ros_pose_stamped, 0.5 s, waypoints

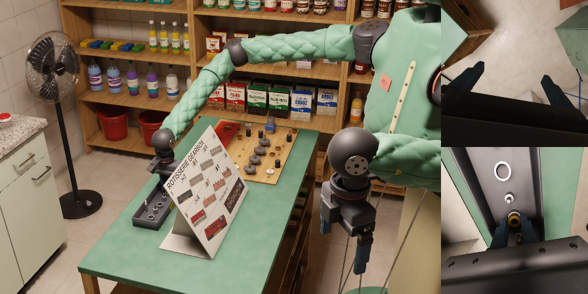R 832 -374 39, 0 0 -100, 80 -61 0, 23. L 694 581 486, 0 0 -100, 0 100 0, 110. Base. Camera 1138 1199 1135, -27 -82 -50, -94 33 -3
right_pose: {position: {x: 0.8322, y: -0.3743, z: 0.0388}, orientation: {x: 0.896, y: 0.444, z: -0.001, w: 0.002}}
right_gripper: {position: 0.0229}
left_pose: {position: {x: 0.6938, y: 0.5813, z: 0.4861}, orientation: {x: 0.000, y: -1.000, z: 0.000, w: 0.001}}
left_gripper: {position: 0.1100}
base: {forward: 0.0000, left: 0.0000, turn_left: 0.000}

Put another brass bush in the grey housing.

right_pose: {position: {x: 0.8325, y: -0.3744, z: 0.0298}, orientation: {x: 0.896, y: 0.444, z: -0.002, w: 0.002}}
right_gripper: {position: 0.0339}
left_pose: {position: {x: 0.6942, y: 0.5813, z: 0.4859}, orientation: {x: 0.000, y: -1.000, z: 0.000, w: 0.001}}
base: {forward: 0.0000, left: 0.0001, turn_left: 0.000}
